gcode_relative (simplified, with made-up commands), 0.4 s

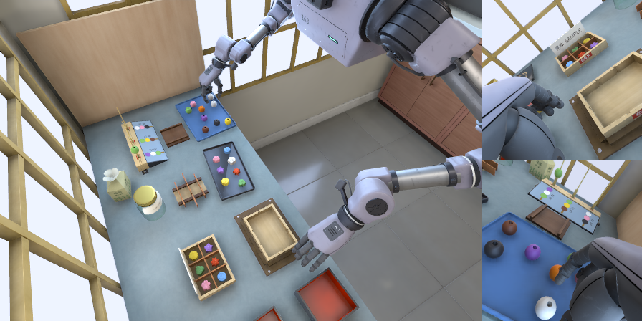R 286 -360 851, 0 13 -99, 100 1 0, 30, tips 15 16 124, 23 77 126, 5 43 74, -11 40 66, -27 38 59. L 307 399 906, 0 0 -100, -100 0 0, 96, tips 15 12 123, 26 -105 124, 5 -106 125, -16 -106 122, -40 -102 103. Base. Camera 598 536 1654, -26 -53 -81, -88 47 -2

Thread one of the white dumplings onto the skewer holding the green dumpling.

T1 G91 G1 X2.1 Y-0.5 Z-25.6 A0.0 B0.0 C0.0 S19.4
T1 M100 (thumb) 0.1 6.7 0.0
T1 M100 (index) -0.3 -9.4 0.0
